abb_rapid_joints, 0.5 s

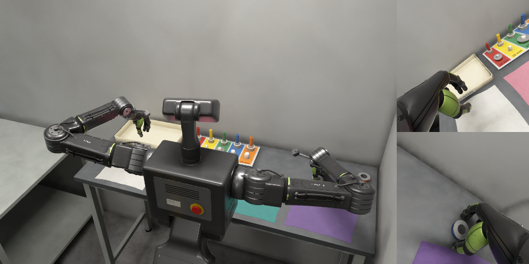R joints 74 80 -89 112 -128 54 -124, 470 -391 17, 0 0 -100, 98 -17 -1, 64, tips 15 8 124, 24 86 125, 6 87 125, -10 40 66, -21 39 59. L joints 47 104 -40 127 83 -58 33, 377 395 161, 0 0 -100, -100 1 0, 29, tips 15 -25 125, 24 -68 125, 6 -69 126, -10 -40 66, -21 -39 60. Torso joints 388. Base. Camera -885 -416 1172, 76 32 -57, 36 -93 -5
T_ROB_R: MoveAbsJ [74.4,79.5,-88.7,111.9,-128.4,53.6,-123.9], vmax, fine, tool0;
T_ROB_R: g_MoveTo 63.9;
T_ROB_R: Set_thumb [14.7,7.7,124.4];
T_ROB_R: Set_index [23.8,86.4,125.4];
T_ROB_R: Set_middle [6.3,86.8,124.9];
T_ROB_R: Set_ring [-9.7,39.9,66.2];
T_ROB_R: Set_little [-21.5,38.7,59.4];
T_ROB_L: MoveAbsJ [46.8,103.9,-40.0,127.3,83.2,-57.7,32.8], vmax, fine, tool0;
T_ROB_L: g_MoveTo 28.8;
T_ROB_L: Set_thumb [15.3,-24.7,124.8];
T_ROB_L: Set_index [24.0,-68.3,125.2];
T_ROB_L: Set_middle [6.4,-68.7,125.6];
T_ROB_L: Set_ring [-9.7,-40.0,65.8];
T_ROB_L: Set_little [-21.3,-38.7,59.9];
Set_torso [388.5];
Set_base [0.0,0.0,0.0];

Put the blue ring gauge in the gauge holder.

T_ROB_R: MoveAbsJ [74.3,79.4,-88.8,111.9,-128.6,53.5,-123.7], vmax, fine, tool0;
T_ROB_R: g_MoveTo 52.7;
T_ROB_R: Set_thumb [14.7,13.7,124.4];
T_ROB_R: Set_index [23.8,81.3,125.4];
T_ROB_R: Set_middle [6.3,81.8,124.9];
T_ROB_R: Set_ring [-9.8,39.8,66.1];
T_ROB_R: Set_little [-21.3,38.6,59.5];
T_ROB_L: g_MoveTo 28.9;
T_ROB_L: Set_thumb [15.4,-24.7,124.8];
T_ROB_L: Set_index [24.0,-68.1,125.2];
T_ROB_L: Set_ring [-9.7,-40.1,65.9];
T_ROB_L: Set_little [-21.1,-38.7,59.9];
Set_base [-0.1,-0.1,0.0];
